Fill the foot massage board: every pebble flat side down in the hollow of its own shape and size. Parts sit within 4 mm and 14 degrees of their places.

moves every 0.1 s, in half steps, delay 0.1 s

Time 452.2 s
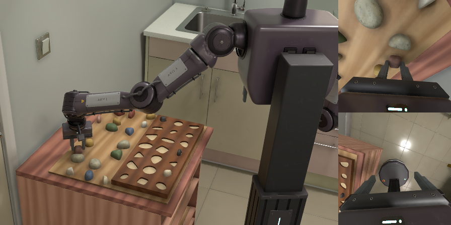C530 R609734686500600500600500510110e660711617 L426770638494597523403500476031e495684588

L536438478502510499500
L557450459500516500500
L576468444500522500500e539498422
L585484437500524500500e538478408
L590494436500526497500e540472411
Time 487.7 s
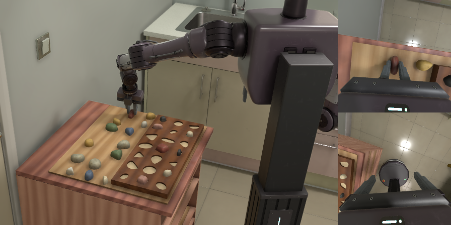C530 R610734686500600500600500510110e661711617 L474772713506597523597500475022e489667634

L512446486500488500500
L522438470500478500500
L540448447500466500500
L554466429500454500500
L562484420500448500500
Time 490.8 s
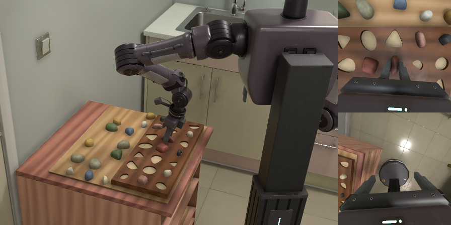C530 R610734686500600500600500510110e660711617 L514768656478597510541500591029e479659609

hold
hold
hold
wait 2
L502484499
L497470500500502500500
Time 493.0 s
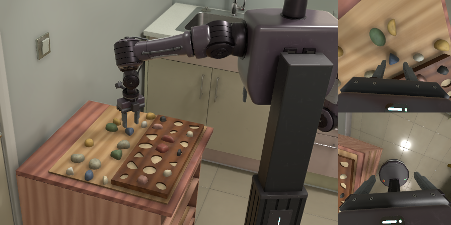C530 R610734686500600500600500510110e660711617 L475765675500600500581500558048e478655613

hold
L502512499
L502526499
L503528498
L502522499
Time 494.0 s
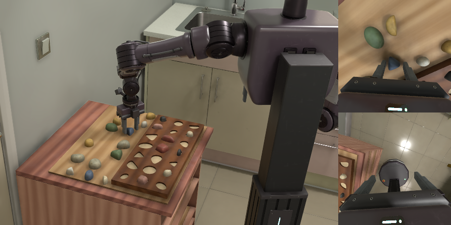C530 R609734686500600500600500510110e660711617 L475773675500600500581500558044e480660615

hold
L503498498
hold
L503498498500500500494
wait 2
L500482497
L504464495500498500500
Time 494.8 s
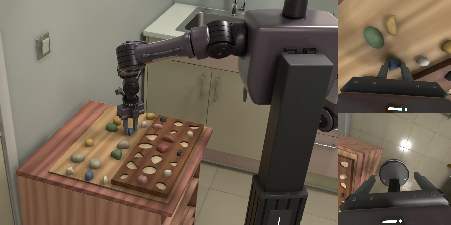C530 R610734686500600500600500510110e660711617 L475773675500600500581500558033e480660615

L507446482500490500500
L511438461500478500500
L519450433500464500500
L525470411500454500500
L529484400500446500500
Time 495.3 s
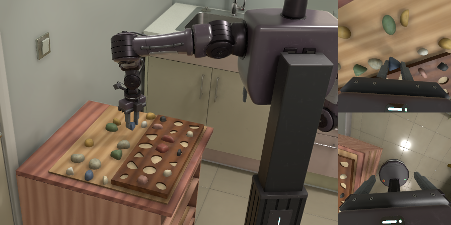C530 R610734686500600500600500510110e660711617 L478760662500600500564500577033e475644603

L529494397500444500500
L531498398502442499500
L529500400502442499500
L526502412500446500500
L521504429499454498500e505476484
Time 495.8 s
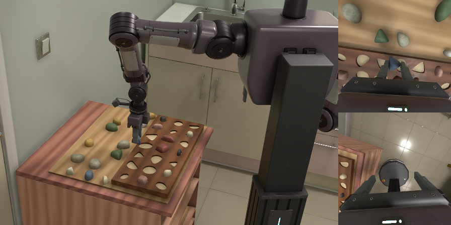C530 R610734686500600500600500510110e660711617 L485759637500600501520500598033e476628596

L512510453499466498500
L506514475500478500500
L504510489
hold
L502498499500500500500
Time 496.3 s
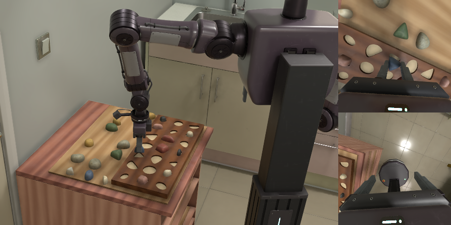C530 R609734686500600500600500510110e660711618 L487762628500600500497500600033e476626594

hold
L500500497
L500510497
L502522499
L504524499
L502520499
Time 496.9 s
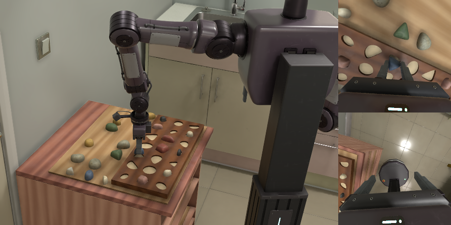C530 R610734686500600500600500510110e660711617 L487765628501600500497500600033e476628595

L503514498
L502508499501500502510
L502504499501500502508
hold
hold
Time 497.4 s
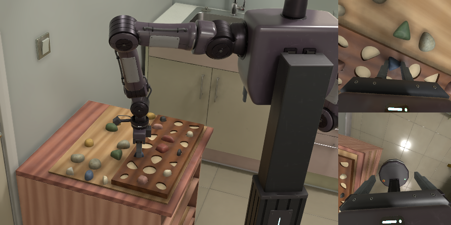C530 R610734686500600500600500510110e660711617 L487769628500600501497499600033e475631596

hold
hold
hold
hold
L503482498
L498466497
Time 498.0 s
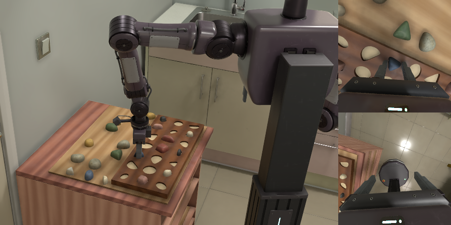C530 R609734686500600500600500510110e660711617 L487768628500600500497500600041e475631596

L475464497
L450468493500498500503
L423482488
L406494486500498500500
L403498486500496500500
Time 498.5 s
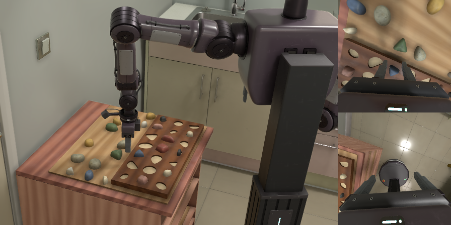C530 R610734686500600500600500510110e660711617 L471761626500600500496500600041e477624594

L403498486500496500500
L405498487500496500500
L405498487500496500500
L403498486500496500500
L405500487
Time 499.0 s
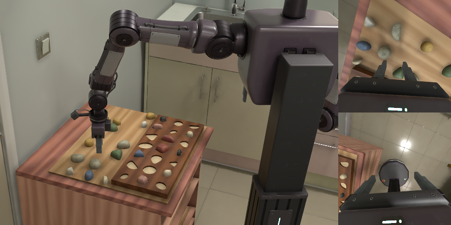C530 R610734686500600500600500510110e660711617 L446761624501600500492500600044e476627595

L417504488500496503500
L436508489
L461514492500498500500
L483516498500498500500
L497510500
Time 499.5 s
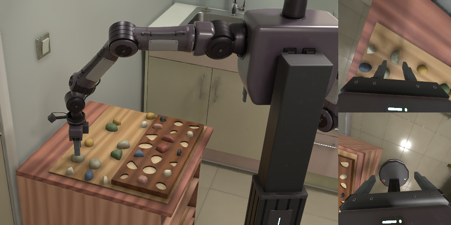C530 R609734686500600500600500510110e660711617 L428765622501600500489500599044e475638598

hold
hold
L502498496
L502500496
L502512499
L502524499
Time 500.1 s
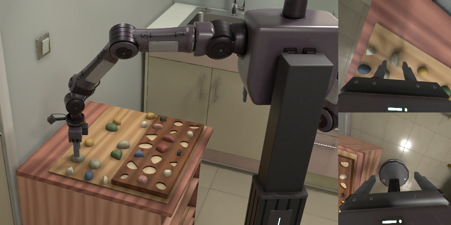C530 R610734686500600500600500510110e660711617 L428766622500600500489500599044e475640599

L503526498
L503522498
L503516498
L502510499501500502480
L502504499
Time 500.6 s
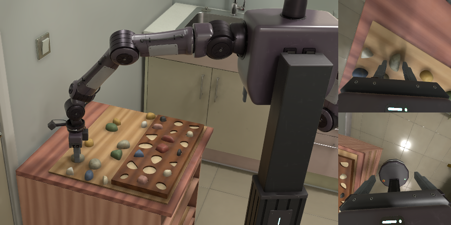C530 R609734686500600500600500510110e660711617 L428772622500600500489500599044e476645600

L503502498
hold
hold
hold
hold
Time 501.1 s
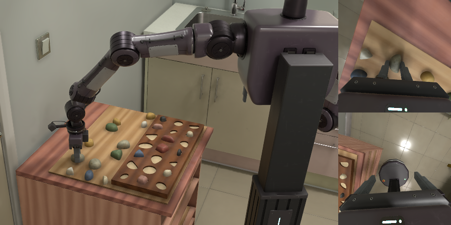C530 R609734686500600500600500510110e660711617 L428773622500600500489500599030e476646600

L502496499500500500494
hold
L503498498
L503498498
L503494498
L503482498
L505466496500502500500
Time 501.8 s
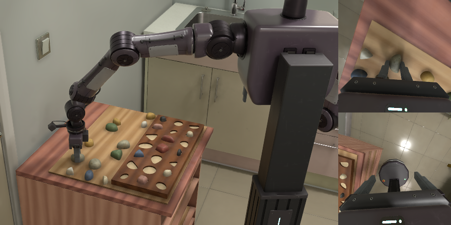C530 R609734686500600500600500510110e660711617 L428772622500600500489500599030e476646600

L516450495500510500500
L532440493500520500500
L559448485500534500500
L582464482500546500500
L594482481500552500500e508450484
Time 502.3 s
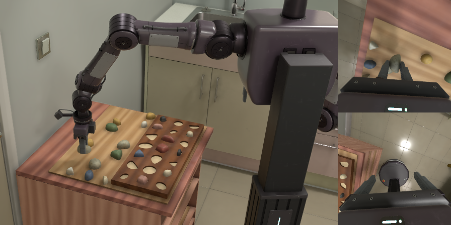C530 R610734686500600500600500510110e660711617 L439759619499600500514500599030e476626595

L597494479502554499500e507464487
L598498480502554499500
L596498477500554500500
L595498480500556500500
L594498478500554500500
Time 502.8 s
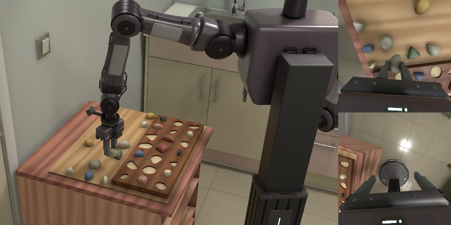C530 R609734686500600500600500510110e660711617 L465759613499600500562500578030e478617594

L584502481499550498500
L566506485499544498500
L543510490502532499500
L524514495502520499500
L510510497500510500500
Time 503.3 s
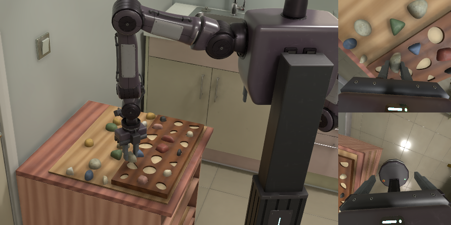C530 R610734686500600500600500510110e660711617 L481761610500600500586500551030e478618595

L504502499
hold
hold
L502510499
L502522499
L502524499
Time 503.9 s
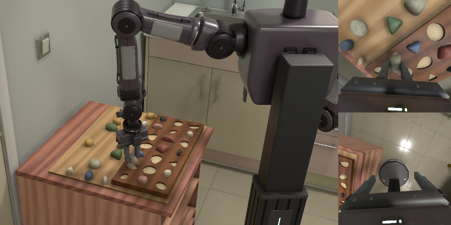C530 R610734686500600500600500510110e660711617 L481763610500600500586500550030e477619595

L499520498
L502514499
L503508498500500500510
L503504498500500500507
L502500499
